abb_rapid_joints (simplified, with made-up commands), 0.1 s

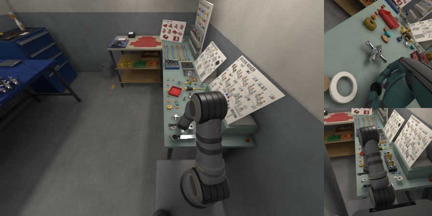R joints -9 32 -2 132 34 -22 -14, 451 22 798, 0 0 -100, 97 -25 0, 10, tips 15 22 90, 15 53 91, 5 37 61. Torso joints 549. Base. Head 0 50. Camera 17 159 1517, 64 0 -77, 0 -100 0
MoveAbsJ [-9.2,31.8,-2.1,131.6,34.3,-21.9,-13.8], v10, fine, tool0;
g_MoveTo 9.8;
Set_thumb [14.6,22.5,90.4];
Set_index [15.1,53.2,91.4];
Set_middle [5.0,36.5,60.8];
Set_torso [548.6];
Set_base [0.0,0.0,0.0];
Set_head [-0.1,50.0];

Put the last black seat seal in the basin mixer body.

g_MoveTo 5.7;
Set_thumb [14.6,24.5,89.5];
Set_index [15.1,50.2,90.4];
Set_middle [5.0,36.5,57.8];
Set_base [0.1,0.0,0.0];
